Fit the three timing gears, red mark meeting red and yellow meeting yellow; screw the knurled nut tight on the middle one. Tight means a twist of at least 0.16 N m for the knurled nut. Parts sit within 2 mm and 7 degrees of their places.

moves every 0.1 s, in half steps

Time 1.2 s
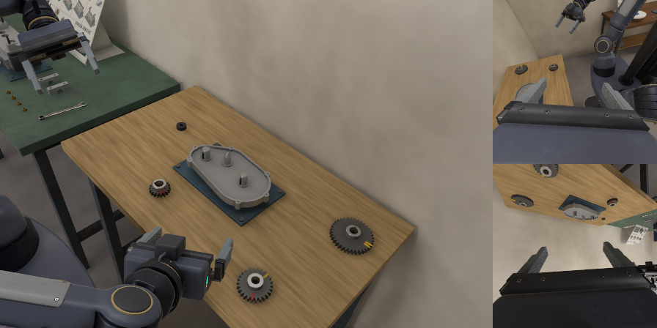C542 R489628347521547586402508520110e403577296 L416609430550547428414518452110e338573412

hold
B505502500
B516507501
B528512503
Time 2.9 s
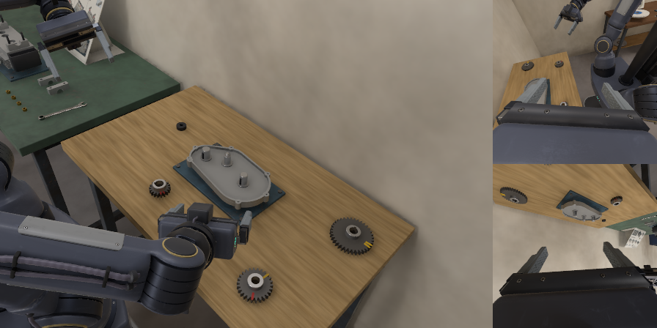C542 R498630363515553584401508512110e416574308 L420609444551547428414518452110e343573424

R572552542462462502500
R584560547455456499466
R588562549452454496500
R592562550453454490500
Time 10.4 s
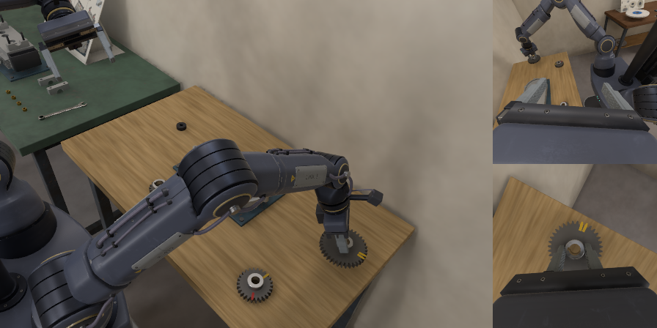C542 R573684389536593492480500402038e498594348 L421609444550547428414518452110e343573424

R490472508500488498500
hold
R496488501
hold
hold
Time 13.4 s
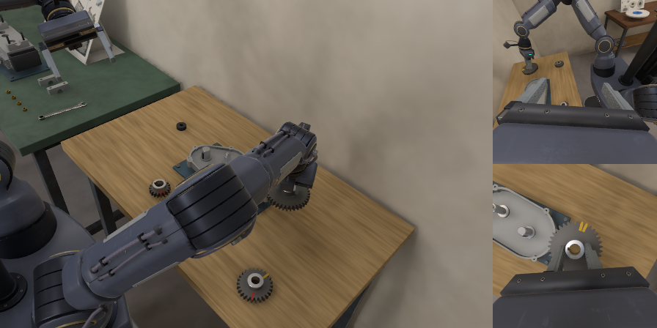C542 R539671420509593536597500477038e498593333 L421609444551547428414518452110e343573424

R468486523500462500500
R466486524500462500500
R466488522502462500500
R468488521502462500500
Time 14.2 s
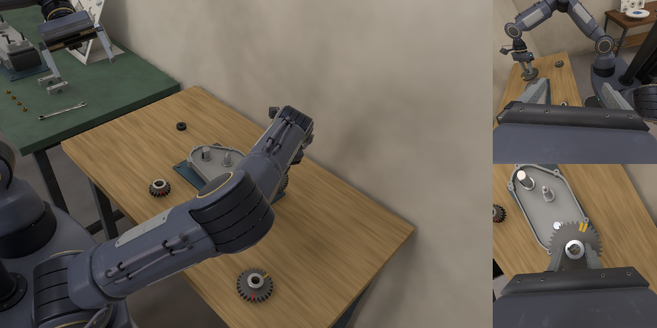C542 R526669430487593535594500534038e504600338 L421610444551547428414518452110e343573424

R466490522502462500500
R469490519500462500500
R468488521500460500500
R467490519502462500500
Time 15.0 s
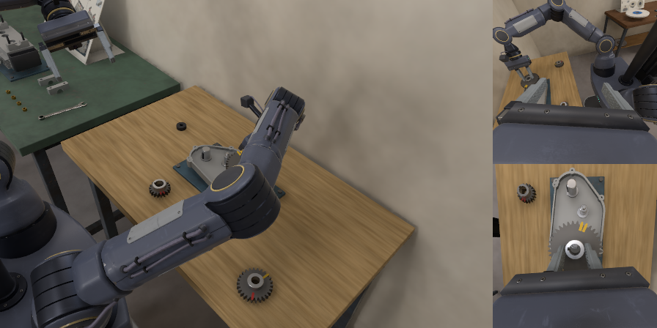C542 R513668439471593523563500578038e508608350 L421610444551547428414518452110e343573424

R485500507502484500500
R491504504502492500500
R496506499
R500504498
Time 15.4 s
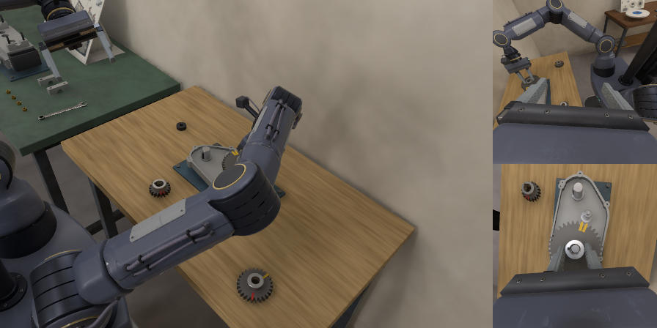C542 R511670441469593522557500582038e508609353 L421610444551547428414518452110e343573424

R500502498
R500498498
Re505510503
hold
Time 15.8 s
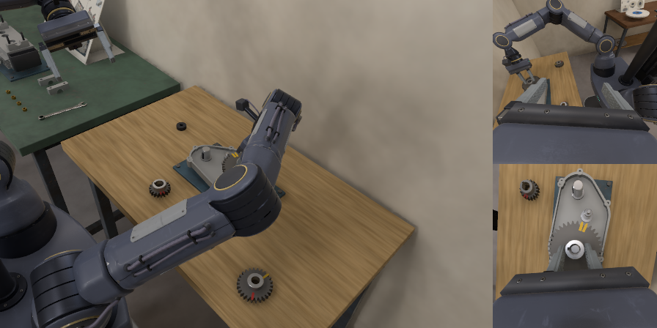C542 R511672441469593521557500582038e509610353 L421610444551547428414518452110e343573424

R500492498500498502500
hold
hold
R499504494
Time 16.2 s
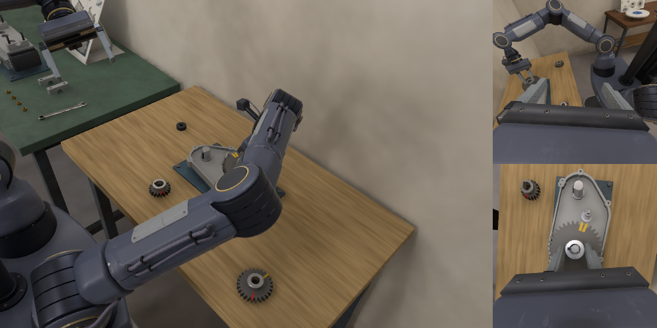C542 R511672441468592521556500583038e509611353 L421610444551547428414518452110e343573424

R501516494502498498500
R503518493
R501512496
R500510498
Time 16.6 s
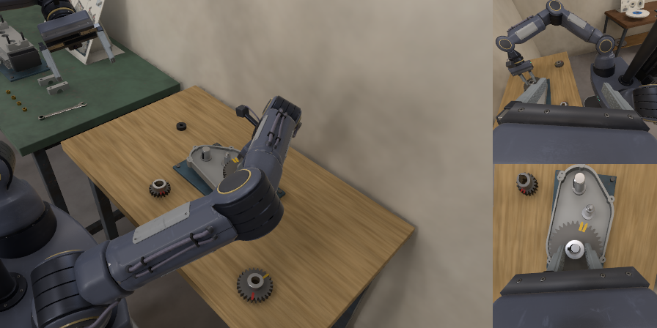C542 R512676440469593521555499583038e510612352 L421610444551547428414518452110e343573424

R498508498
R498508498
R500508498
R500510498500500502500
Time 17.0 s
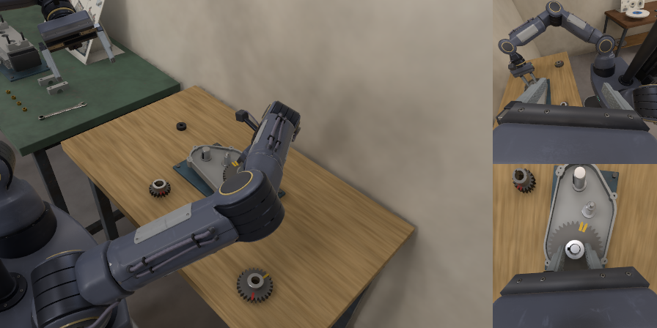C542 R512680440469593521555499583038e511613352 L421610444550547428414518452110e343573424

R500510498
R498510498
R497510497
R497504497
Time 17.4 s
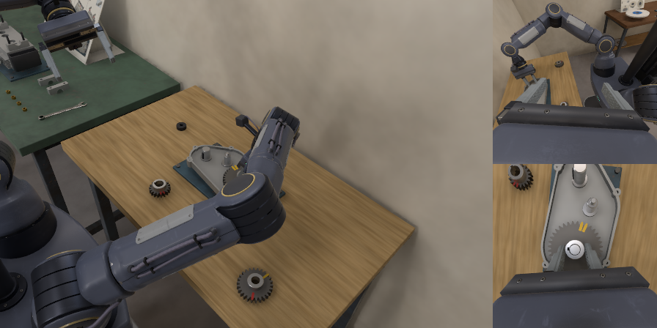C542 R512683440469593521555499583038e511615353 L421610444551547428414518452110e343573424

hold
hold
R498500498500500500526
hold
hold
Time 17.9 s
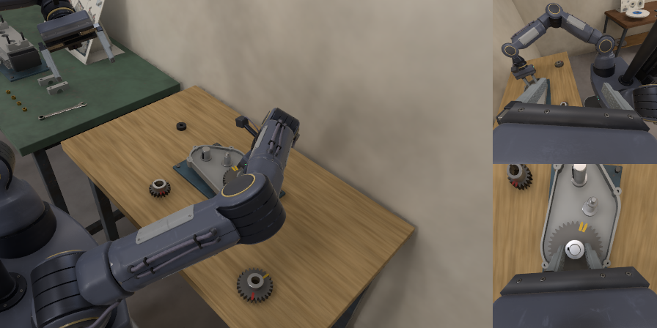C542 R512684440469593521555499583043e512615353 L421609444551547428414518452110e343573424

hold
hold
hold
R499488496
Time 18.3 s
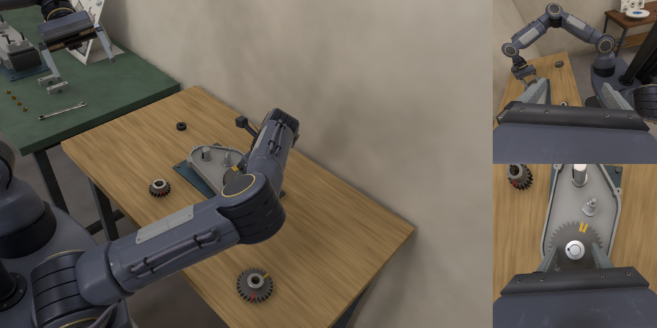C542 R512684440469593521555500583064e512615353 L421610444551547428414518452110e343573424

R499466496
R500450480500510498500
R504450450498526498500e487456439
R509462416498542498500
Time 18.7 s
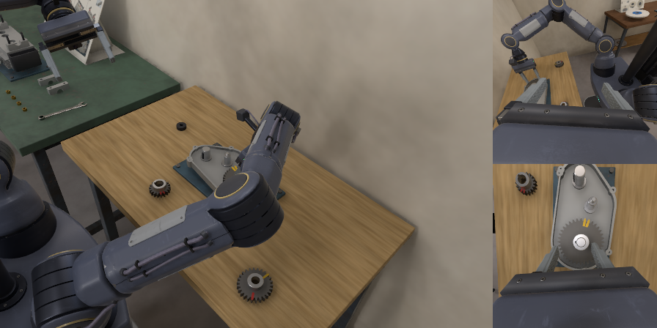C542 R512674433473593524565500576064e509609347 L420610444551547428414518452110e343573424

R512480393498556498500
R513498381498562498500
R513508379496562499500
R511512381496560499500
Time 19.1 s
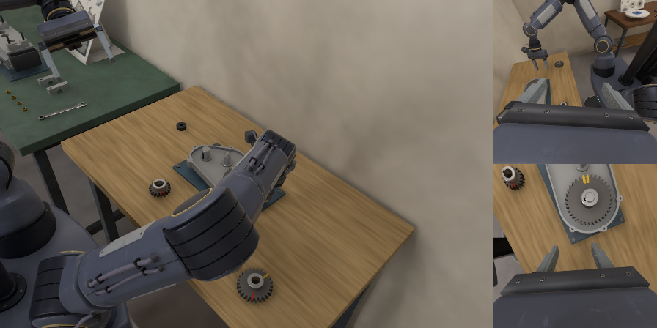C542 R515675408487594531592499539064e498593324 L421609444550547428414518452110e343573424

R511516381496560499500
R513518379496560501500
R511516381494560501500
R512516385494558501500
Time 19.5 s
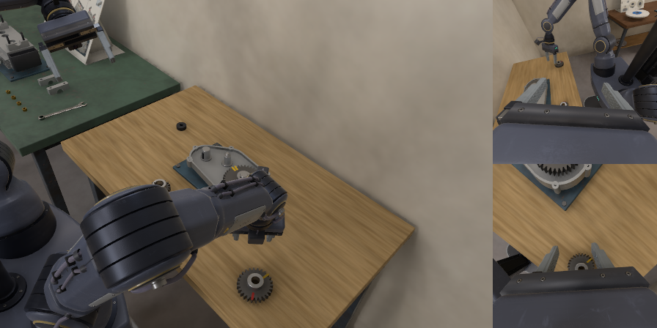C542 R518678383501595531600500495064e479581312 L421609444550547428414518452110e343573424

R509516400496550501500
R507516419496540501500
R504516450498524500500
R500518473498512500500
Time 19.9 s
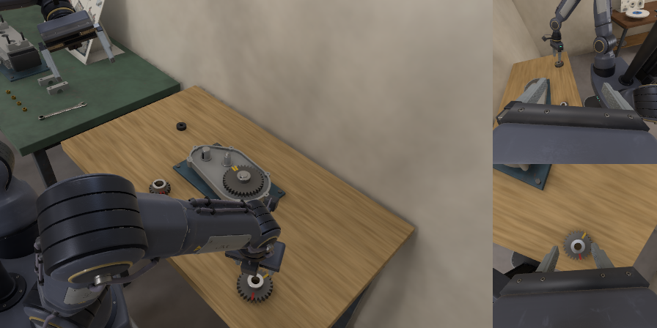C542 R519682369508596528596500470064e469577311 L421609444551547428414518452110e343573425

R498516490
R500510498
R500506498
hold
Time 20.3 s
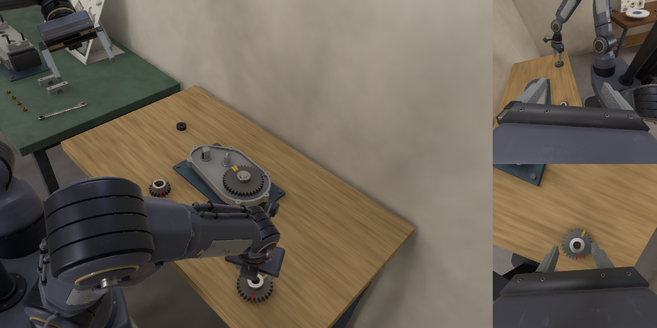C542 R519684368508596528595500470064e471577311 L421610444551547428414518452110e343573424

hold
hold
R502516500500500498488
R506534499
R506542499502500500500
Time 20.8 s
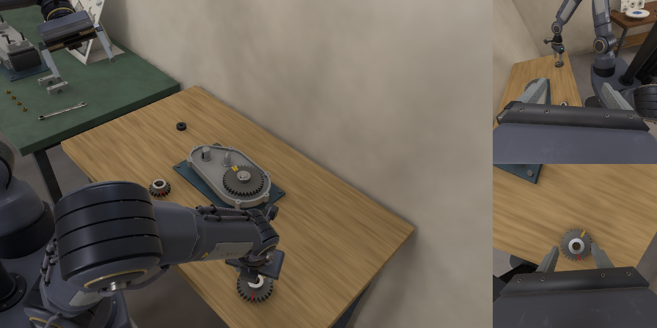C542 R520688368509596527595500470063e474579311 L421610444551547428414518452110e343573424

R502540498
R500530498
R498522498
R498512500
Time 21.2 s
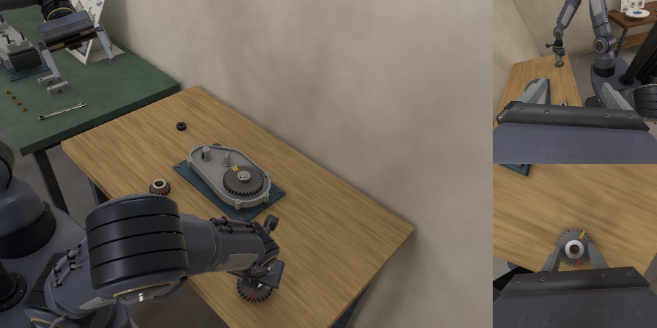C542 R520695368509596528595500470052e480582310 L421609444551547428414518452110e343573424

R498504498
hold
hold
R500498498500500500460
R500498498500500500460
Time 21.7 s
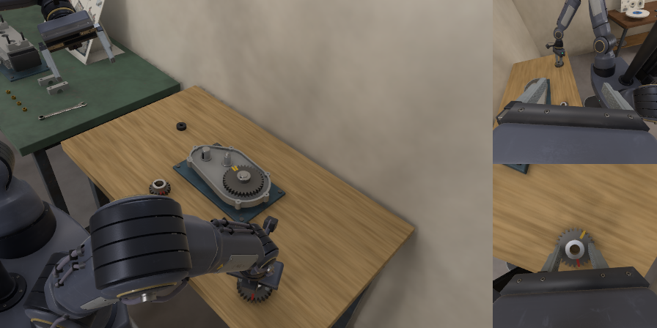C542 R520696368509596528595500470052e480583311 L421610444551547428414518452110e343573424

R498498500500500500460
R498498500500500500460
R498498500500500500490
R498498500500500500490
R498496498500500500490
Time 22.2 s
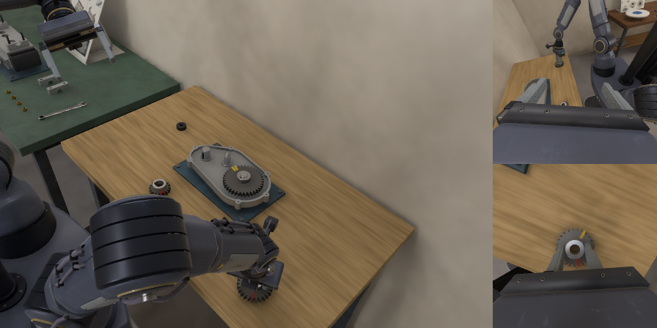C542 R520696368509596528595500470037e481583311 L421610444550547428414518452110e343573424

R498482500
R498462500
R497444507502504498500
R495432515502508498500
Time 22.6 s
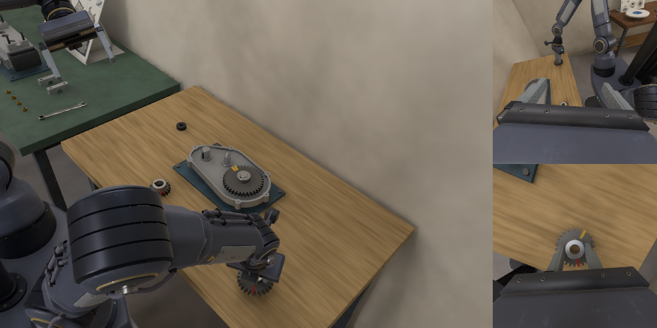C542 R520688369510596528595500468037e475580311 L421609444550548428414518452110e343573424

R494440520500510500500
R496456519500510500500
R498478511
R498490502
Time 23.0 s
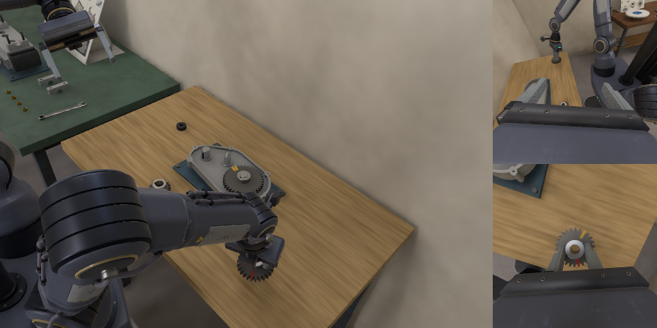C542 R520681372511596527593500463037e470577312 L421610444550547428414518452110e343573424

hold
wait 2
R494490518500510500500
R490484539502522500500
R485476565502532500500
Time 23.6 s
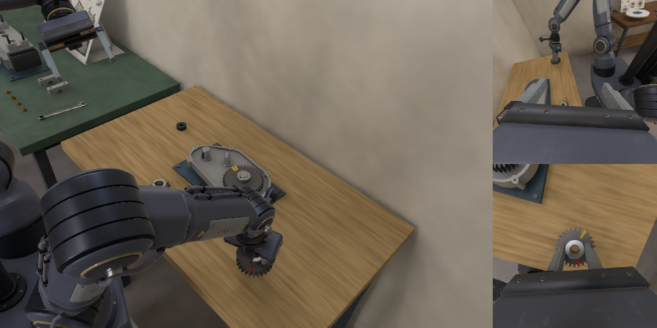C542 R519680376513596526590500456037e470577313 L421609444551547428414518452110e343573424

R480470580500542500500
R479466592500548500500
R478468597502550500500e546516543
R476468599502552500500e549518557
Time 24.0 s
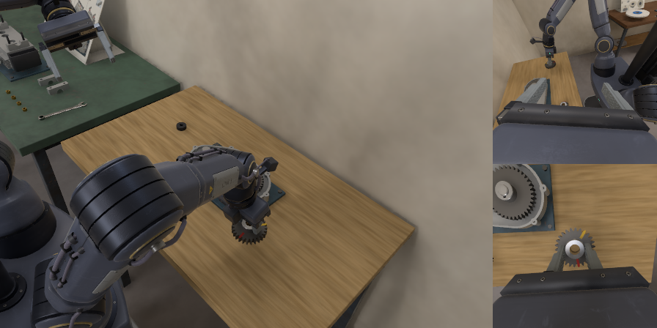C542 R515674395521596520570499429037e478578320 L421610444551547428414518452110e343573424

R476470599502554500500
R474474600502554500500
R476482597502552500500
R476486599504552499500
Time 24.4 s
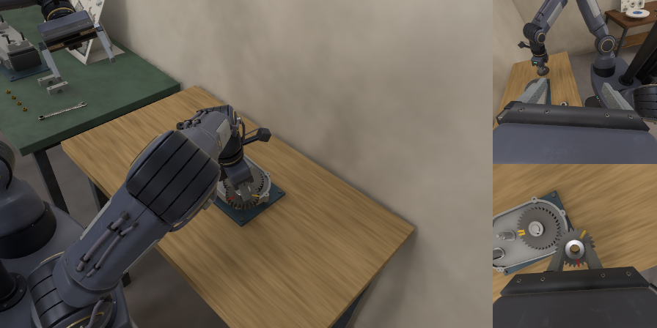C542 R511670416528596510538499407037e486583338 L421610444551548428414518452110e343573424

R474490600502552500500
R474490598502552500500
R474492598502554500500
R474492598502554500500
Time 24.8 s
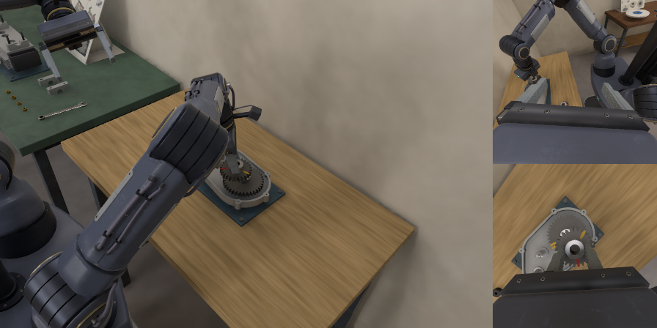C542 R506669438529596499499499400037e487589363 L421610444551548428414518452110e343573424

R475492593502550500500e479552611
R478492587502546500500
R483494573502538500500
R486500550502526498500
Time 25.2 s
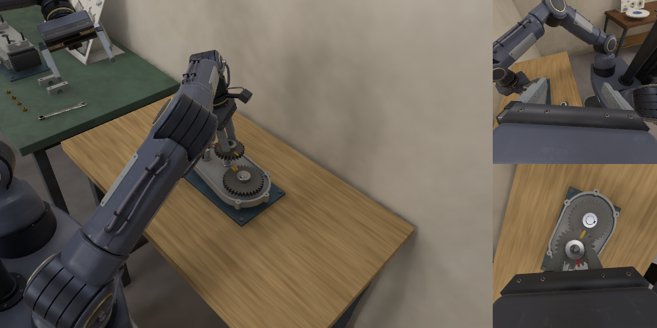C542 R501668456527596489466499406037e481600385 L420610444551547428414518452110e343573424

R491508526502516498500
R498510509
R500506502
R500504498
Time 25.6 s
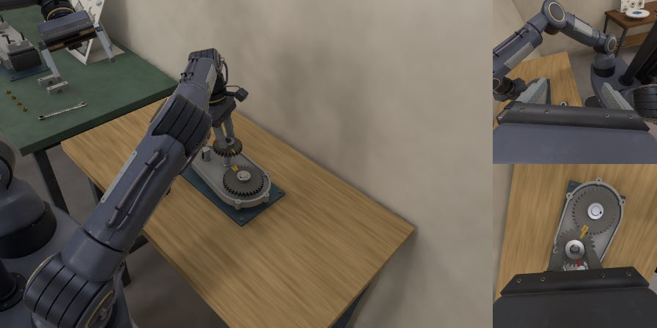C542 R500671460527595488459500409037e479604390 L420610444551547428414518452110e343573424

R500500498500500500500
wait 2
R499496496
hold
R499496496
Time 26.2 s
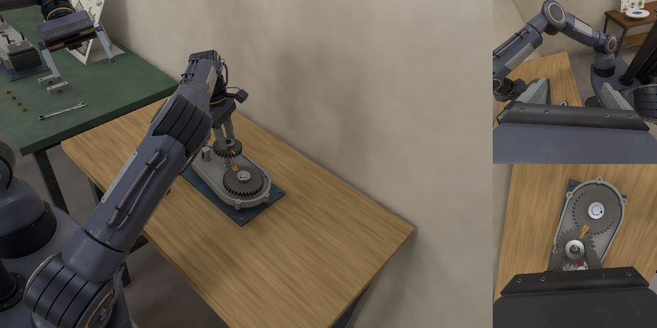C542 R500672460527595488459500409037e480604390 L420610444551547428414518452110e343573424

R501504494500502500500
R500514492500504500500
R500518492
R501514494
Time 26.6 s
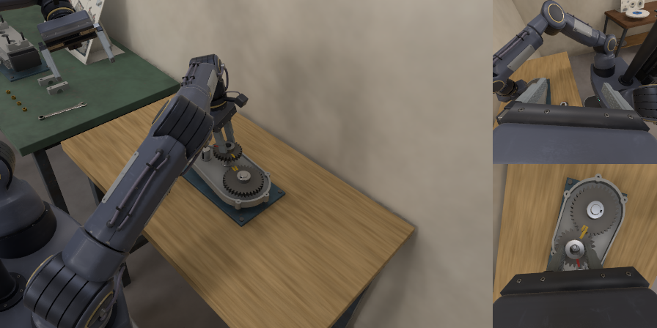C542 R500675460527596487457500410037e480605390 L420610444551547428414518452110e343573424

R501510496502500500500
R500510498
R500508498
R499510496
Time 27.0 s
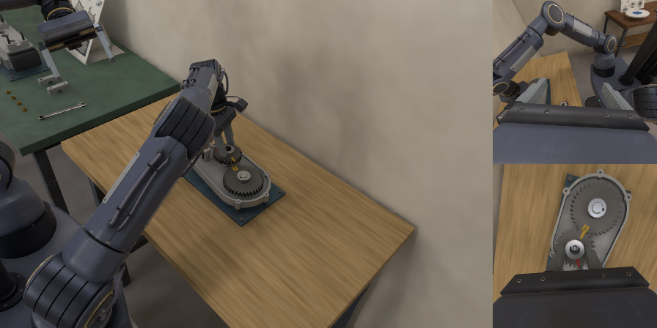C542 R500678460527596488457501409037e481605390 L420610444551547428414518452110e343573424

R499510496
R499510496
R499510496
R499512496
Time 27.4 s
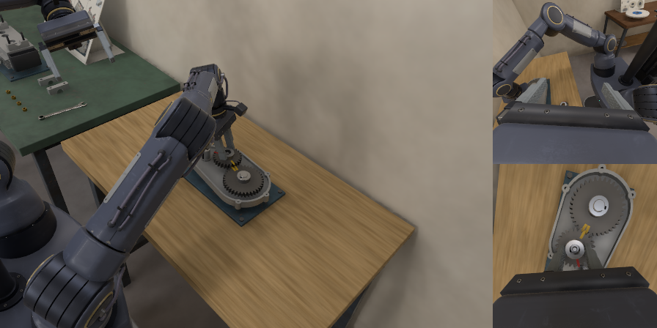C542 R500681460527596488457501410037e481606390 L420610444551547428414518452110e343573424

R499512496
R499512494
R499508494
hold
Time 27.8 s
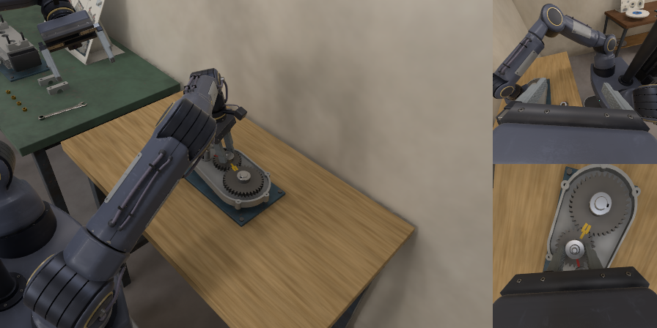C542 R500684460527596488458501409037e481607391 L420610444551547428414518452110e343573424

hold
R501502494498500500526 L501498496500500500460
L499498496500500500460
L499498496500500500460
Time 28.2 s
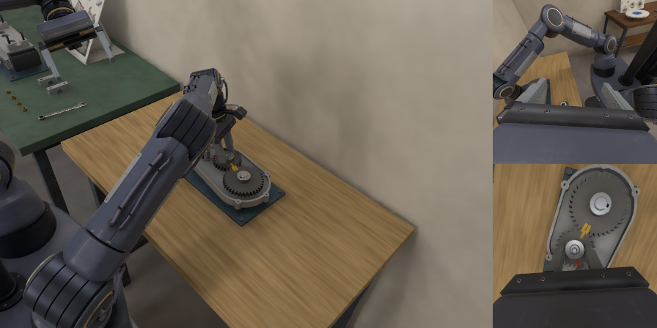C542 R500684459527596488457500409045e481607391 L420610444551547428414518452110e343573424

hold
R500500498
hold
hold
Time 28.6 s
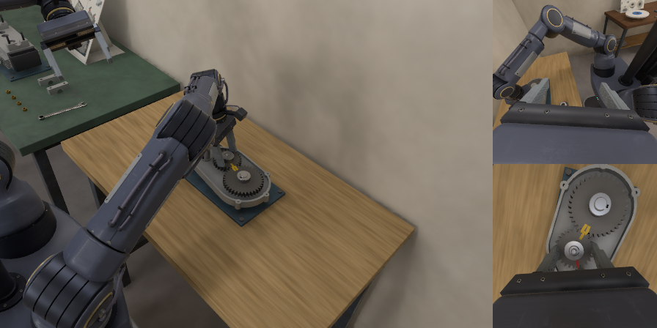C542 R501684459527596487457500410063e481607391 L420609444551547428414518452093e343573424

L502500498500500500463
hold
hold
L499498496
hold
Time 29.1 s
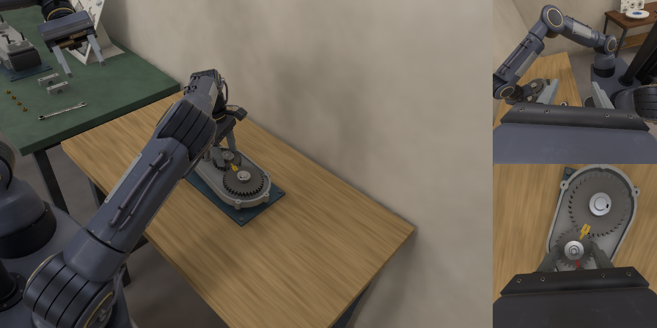C542 R501684459527596487458500409063e481607391 L420610444551547428414518452063e343573424

R499486496 L501506496505506503500
R501462494 L505522493511518506500
R505446476500500502500e509476474 L512542491521534510500
R515444446497500505500 L518560490529548512500
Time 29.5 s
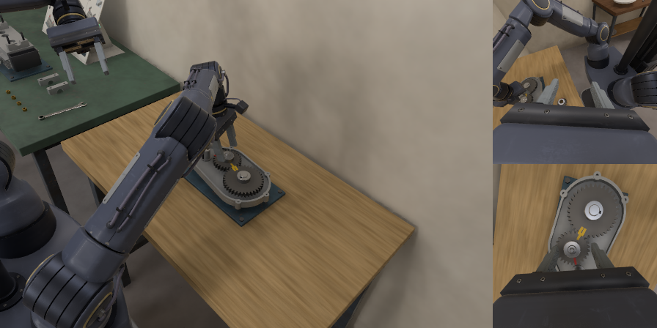C542 R501676456526596487458500409063e482604388 L422616443535557426407517469063e348572427

R527454415495500507500 L522572489537560512500
R531468395493500508500 L525580491543566509500
R531478389493500508500 L525582493546566503500
R531482387491502508500 L526580497544566497500
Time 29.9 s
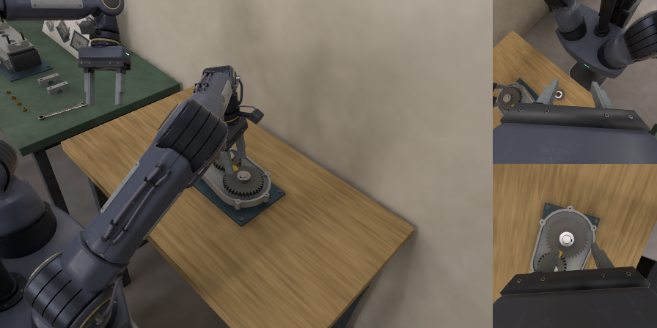C542 R508670435521596483458494409063e487594371 L428634442499580440403515522063e364572432

R531482389491502508500e519470416 L529578500543564493500
R529482389491500508500e515474417 L533578501544564486500
R531482387493500508500 L535580501543568481500
R531482389494500509500 L537578500540566475500
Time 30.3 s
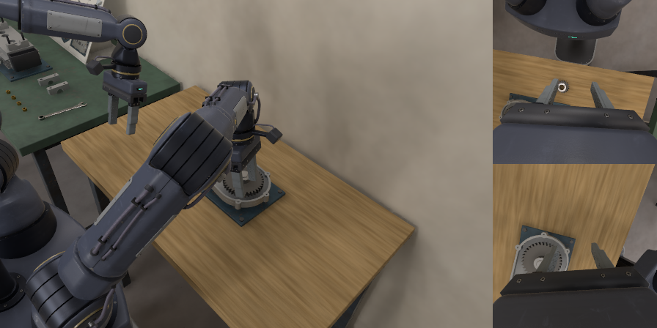C542 R514666411516596479458487410063e489587353 L435651442486595472428510569063e372572432

R532482391492500510500 L539576500535564470500
R530482391491500508500 L541574499530566467500
R528482394491502506500 L544574497527566464500
R528482400493502506500 L546574494522566459500
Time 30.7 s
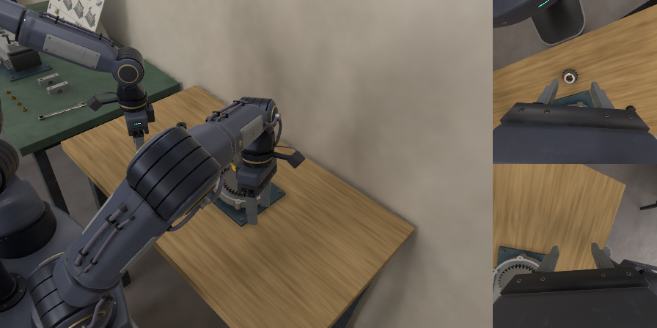C542 R521663388510596473459479411063e485582337 L444667442503600496472505596063e374572432

R522486420495500505500 L544568495516562460500
R515490444495500505500 L540562494510556461500
R509494467 L531554493505544468500
R503496487 L518540496504526479500
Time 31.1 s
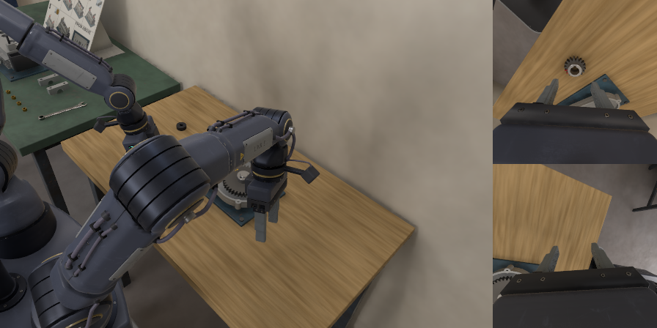C542 R524661378507595471460476412063e482580331 L453680441526596497510501600063e377573435

L508530498501514487500
L502518500
L498510498
L498506498
